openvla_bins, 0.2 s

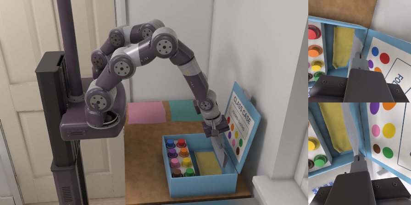R 272 170 1310, 34 80 49, 94 -34 -9, 2. L 256 84 1458, 35 80 49, 93 -35 -9, 2. Base. Camera 1009, -1 -87 -49

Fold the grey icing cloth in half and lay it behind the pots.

135 150 140 129 132 123 0 135 150 141 129 131 123 0 128 128 128
